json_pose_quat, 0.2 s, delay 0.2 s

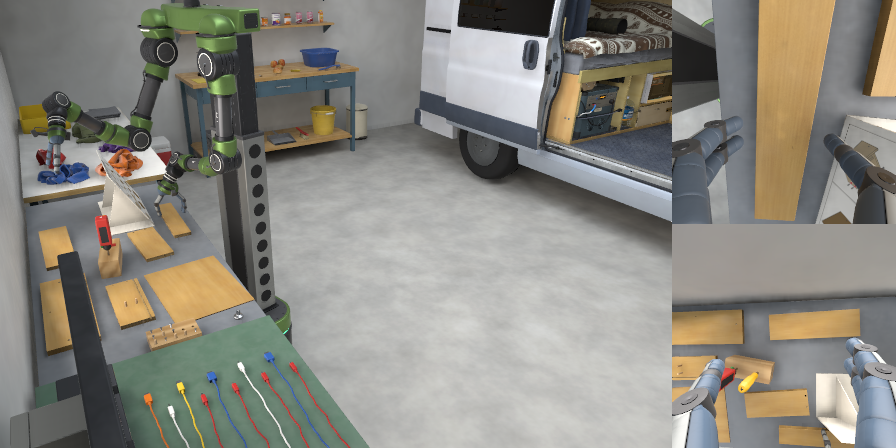R 608 -152 378, 29 1 -96, -20 -98 -7, 126, tips 0 -75 146, 12 74 147, -12 74 147. L 171 -152 48, 0 0 -100, 96 -27 0, 87, tips 0 53 145, 12 -52 147, -12 -52 147. Base. Camera 1205 1968 1045, -63 -64 -43, -71 70 -1
{"right": {"position": [0.608, -0.152, 0.378], "rotation": [0.020, -0.984, 0.107, -0.145], "gripper": 0.126, "thumb": [0.000, -0.075, 0.146], "index": [0.012, 0.074, 0.147], "middle": [-0.012, 0.074, 0.147]}, "left": {"position": [0.171, -0.152, 0.048], "rotation": [0.001, 0.798, 0.603, 0.000], "gripper": 0.087, "thumb": [0.000, 0.053, 0.145], "index": [0.012, -0.052, 0.147], "middle": [-0.012, -0.052, 0.147]}, "base": [0.000, 0.000, 0.000]}

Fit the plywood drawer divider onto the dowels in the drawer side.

{"right": {"middle": [-0.012, 0.073, 0.146]}, "left": {"position": [0.171, -0.153, 0.018], "rotation": [-0.003, 0.798, 0.603, -0.001], "gripper": 0.088}}
